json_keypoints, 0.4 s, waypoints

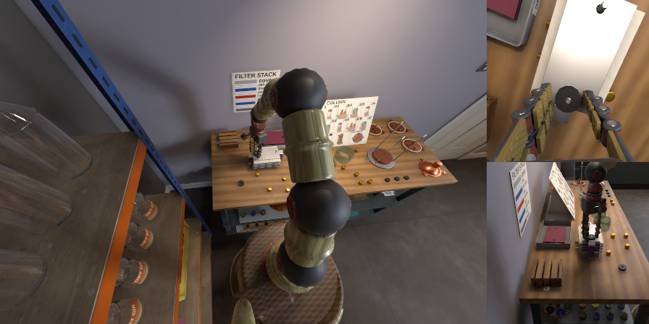R 595 -108 116, -1 1 -100, -99 -16 1, 43. Base. Camera 46 166 927, 52 -19 -83, -34 -94 0
{"arm": {"points": [596.1, -108.9, 235.5, 626.5, -103.2, 115.3, 564.1, -113.1, 115.7]}, "base": [0.0, 0.0, 0.000]}

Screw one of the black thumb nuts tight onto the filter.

{"arm": {"points": [596.2, -107.8, 235.7, 610.5, -79.9, 115.7, 579.8, -135.1, 115.8]}, "base": [0.3, 0.0, 0.000]}
